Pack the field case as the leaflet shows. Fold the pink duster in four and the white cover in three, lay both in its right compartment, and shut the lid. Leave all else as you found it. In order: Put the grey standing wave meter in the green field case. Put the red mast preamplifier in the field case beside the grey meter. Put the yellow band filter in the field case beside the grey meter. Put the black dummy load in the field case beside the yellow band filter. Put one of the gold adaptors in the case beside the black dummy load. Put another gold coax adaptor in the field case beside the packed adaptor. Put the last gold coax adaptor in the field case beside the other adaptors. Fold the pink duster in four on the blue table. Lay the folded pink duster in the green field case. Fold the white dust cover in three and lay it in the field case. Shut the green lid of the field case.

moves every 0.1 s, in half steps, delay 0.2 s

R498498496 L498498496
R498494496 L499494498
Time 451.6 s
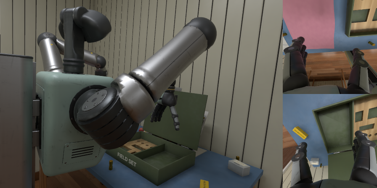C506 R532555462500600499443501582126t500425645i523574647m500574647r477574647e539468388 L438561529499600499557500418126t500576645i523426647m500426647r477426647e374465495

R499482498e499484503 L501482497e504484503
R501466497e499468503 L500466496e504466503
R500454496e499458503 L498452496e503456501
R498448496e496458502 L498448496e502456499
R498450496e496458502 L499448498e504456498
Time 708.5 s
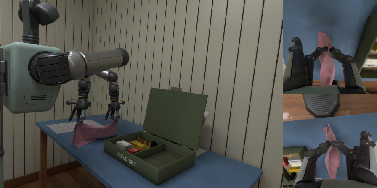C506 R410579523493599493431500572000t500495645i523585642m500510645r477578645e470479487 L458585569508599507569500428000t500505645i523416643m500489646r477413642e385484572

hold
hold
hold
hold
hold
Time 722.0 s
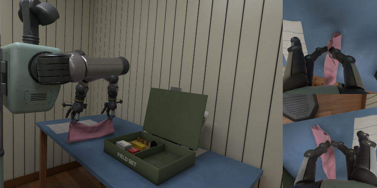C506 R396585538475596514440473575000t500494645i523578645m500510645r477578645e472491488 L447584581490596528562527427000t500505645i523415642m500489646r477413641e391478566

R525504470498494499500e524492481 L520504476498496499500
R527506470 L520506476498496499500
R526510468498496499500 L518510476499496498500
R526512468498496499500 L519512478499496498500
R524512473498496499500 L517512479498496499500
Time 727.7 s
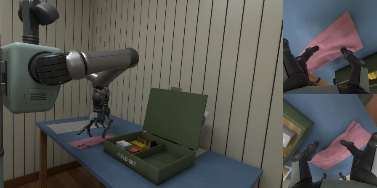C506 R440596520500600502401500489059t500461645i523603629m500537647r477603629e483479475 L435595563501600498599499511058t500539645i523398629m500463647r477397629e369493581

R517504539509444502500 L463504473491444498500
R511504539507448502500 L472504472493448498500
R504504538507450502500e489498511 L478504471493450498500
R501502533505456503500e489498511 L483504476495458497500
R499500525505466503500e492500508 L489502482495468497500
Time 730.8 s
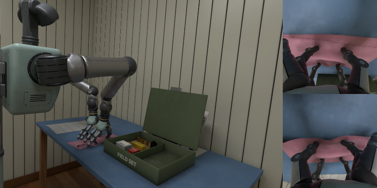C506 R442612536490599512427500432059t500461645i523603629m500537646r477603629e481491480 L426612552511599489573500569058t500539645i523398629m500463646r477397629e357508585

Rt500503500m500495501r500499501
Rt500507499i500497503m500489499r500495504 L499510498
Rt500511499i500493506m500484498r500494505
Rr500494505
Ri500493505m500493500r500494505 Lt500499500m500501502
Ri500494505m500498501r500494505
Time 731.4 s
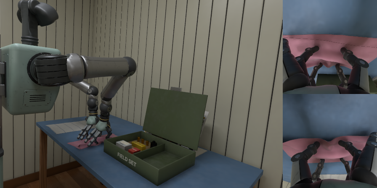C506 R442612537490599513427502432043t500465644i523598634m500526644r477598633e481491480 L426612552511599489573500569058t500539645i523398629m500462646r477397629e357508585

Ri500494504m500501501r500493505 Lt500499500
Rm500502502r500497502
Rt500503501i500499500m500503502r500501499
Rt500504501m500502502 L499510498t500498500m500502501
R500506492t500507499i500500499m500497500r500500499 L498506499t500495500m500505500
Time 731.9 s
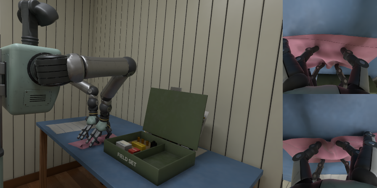C506 R442612536491599513427502432038t500468644i523590639m500523644r477591638e481491480 L426612552511599489573500569058t500539645i523398629m500463646r477397629e357508585

R500504492t500509499i500495503m500494499r500496502 L498502499
R500502492t500509499i500494504m500493499r500493504 Lt500495500m500505500
R498502494t500507499i500494503r500493504 Lt500495500m500505500
Rt500507499i500493504m500495499r500493504 Lt500495500
Ri500493503m500496500r500493504 Lt500495500m500505500
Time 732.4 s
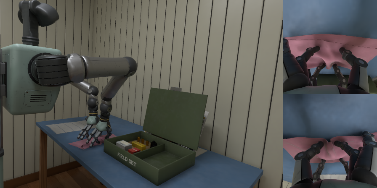C506 R442612536490599512427501432024t500476643i523585641m500517644r477586641e481491480 L426612553511599489573500569051t500535645i523398629m500466646r477397629e356508585

Rt500505500i500495503m500496500r500494503 L498502499t500495500
Rt500505500i500496502m500496500r500495502 Lt500495500m500504501
Rt500505500m500496499 Lt500495500m500504501
Rm500496499 Lt500495500m500504500
Rt500504500m500496500 Lt500495500m500505500
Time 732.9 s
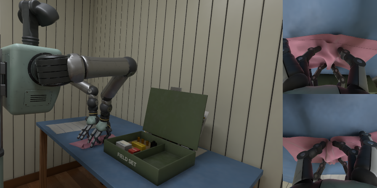C506 R442612536490599512427501432012t500482643i523581644m500512644r477578645e481491480 L426611553511599489573500569041t500529645i523398629m500469647r477397629e356508585

Rt500504500m500496500 L499502498t500495500m500505500
Lt500495500m500505500
Rt500505500m500495499 Lt500495500m500505500
Rt500505499 Lt500495500m500505500
Lt500495500m500505500
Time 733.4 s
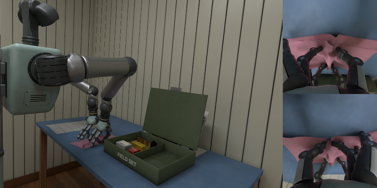C506 R442612536490599512427501432007t500485643i523580644m500510644r477577645e481491480 L426611553511599489573499569030t500523645i523398629m500475646r477397629e356508585

Rt500505499m500495499 Lt500495500m500504500
Lt500495500m500504500
Rm500495498 Lt500495500m500504500
Rt500505499m500494498 Lt500495500m500504500
Lt500495500m500504500
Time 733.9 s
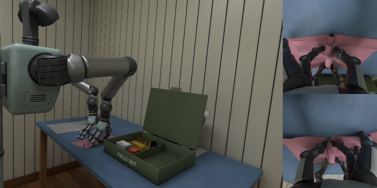C506 R442612536490599512427501432004t500487643i523580644m500509644r477577645e481491480 L426611553511599489573499569018t500517645i523398629m500481646r477397629e356508585

Lt500495500m500504500
Rm500493498 Lt500495500m500504500
Lt500495500m500504500
Ri500498501 Lt500495500m500504500
Lt500495500m500504500
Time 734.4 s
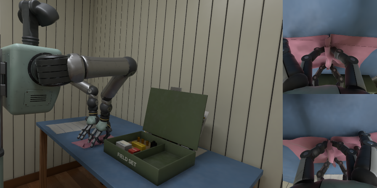C506 R442612536490599512427501432004t500488644i523580644m500509645r477577645e481490480 L426611553511599489573499569007t500511645i523398629m500486646r477397629e356508585

Rt500505498m500493497 Lt500495500m500505500
Lt500494500m500505500
Lt500499499m500506499
Lt500496498m500506498
Lt500492496i500503503m500511495r500504503
Lt500489495i500506505m500514494r500506505
Li500506505r500506505
Lt500490496i500506505r500506505
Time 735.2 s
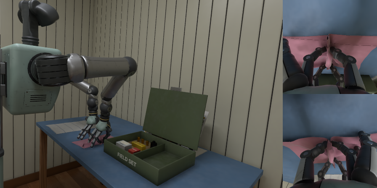C506 R442612536490599512427501432003t500488643i523579644m500509645r477577645e481491480 L426611553511599489573499569001t500508645i523399630m500488647r477400631e356508585

Rt500512495i500502499m500484492r500504499 Lt500484492i500506505m500523489r500506505
Rt500521490i500503499m500470482r500505498 Lt500474485i500507505m500536478r500507505
Rt500528484i500501499m500462473r500502499 Lt500468479i500507504m500544468r500507504
Ri500499501r500499500 Li500506504r500505503
Ri500497501r500498501 Li500507504m500544468r500506504
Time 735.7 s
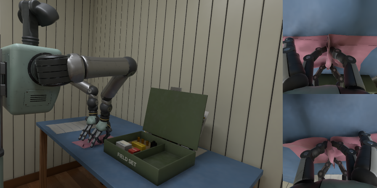C506 R442612536490599512427501432002t500488643i523582643m500508644r477581644e481491480 L426611553511599489573499569000t500507645i523409638m500489646r477409638e356508585

Rr500498501 Li500507504r500507504
Ri500497501r500498501 Lr500505503
Li500504502
Li500504502r500502501
hold
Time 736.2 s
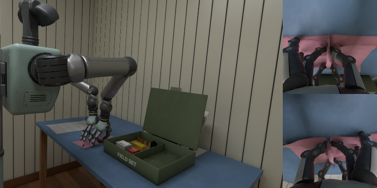C506 R442612536490599512427501432001t500489643i523579644m500508644r477578645e481491480 L426611553511599489573499569000t500507645i523419644m500489646r477419644e356508585

hold
Li500503501r500501500
Lr500501500
Li500503501r500502500
Lr500503501
Lr500502501
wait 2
R499484496 L499482498
R497460497 L499460496
R498436499 L499438496
R497422497 L499420496
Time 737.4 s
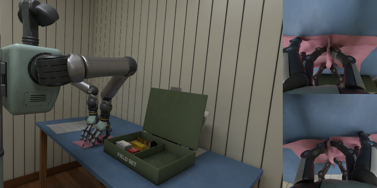C506 R442610536490599512427500432001t500489643i523578645m500507644r477578645e482488479 L426609553511599489573500569000t500507645i523422645m500489646r477422645e356506585

R497412497e499442482 L500412494
R498412494e497440480 L502412491
R501412487e501442473 L502414485
R500416477e507446465 L503416474e505448495
R502422460e512450453 L505420457e516434489
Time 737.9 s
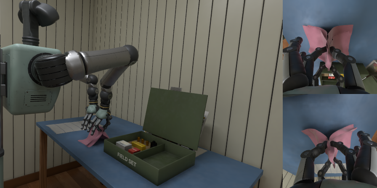C506 R442588535490599512427501432001t500489643i523578645m500507644r477578645e482472472 L426587552511599489573499569000t500507645i523422645m500489646r477422645e353494586

R504424445e516450444 L505424443e521436486
R506432430498498501500 L505432428e532438479
R506440422 L507438419498498501500e535438476
R506448424 L506448422e537452475
R506452430501498502500 L505452428
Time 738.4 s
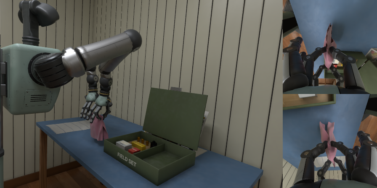C506 R443568522490599511428501431001t500489643i523578645m500507644r477578645e487459456 L427567538511599490572499569000t500507645i523422645m500489646r477422645e359477581

R504466445 L504464445
R502476462 L504474462
R499486482 L501486479
R498494494
hold
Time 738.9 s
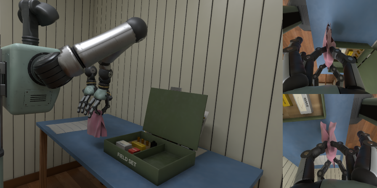C506 R445558507489599512428500430001t500489643i523578645m500507644r477578645e490454442 L429557523511599489572500570000t500506645i523422645m500489646r477422645e366470577

hold
hold
hold
hold
hold
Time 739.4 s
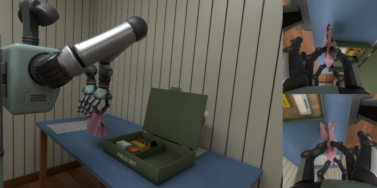C506 R444558507489599511428500430001t500489643i523578645m500507644r477578645e490454442 L429557523511599489572500570000t500507645i523422645m500489646r477422645e365471577

hold
hold
hold
hold
hold
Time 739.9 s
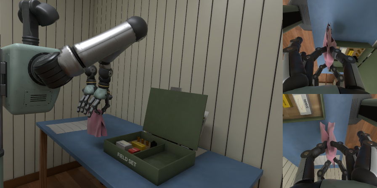C506 R444558507489599511428500430001t500489643i523578645m500507644r477578645e490454442 L429557523511599489572500570000t500507645i523422645m500489646r477422645e365471577

hold
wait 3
B500498500
B500491500
B500480500
B500468500
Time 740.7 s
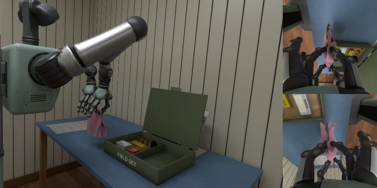C506 R445558507489599511428500430001t500489643i523578645m500507644r477578645e491454441 L430557523511599488572500570000t500507645i523422645m500489646r477422645e367471576

B500458499
B499449498
B499442498
B500438499
L496498499 B500435499
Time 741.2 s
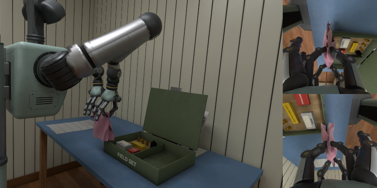C506 R463558489489599511428500431001t500489643i523578645m500507644r477578645e508454423 L447557505511599489572500569000t500507645i523422645m500489646r477422645e384471559

B500436499
B500438499
B500442499
B499450499
R494498502 B499458499
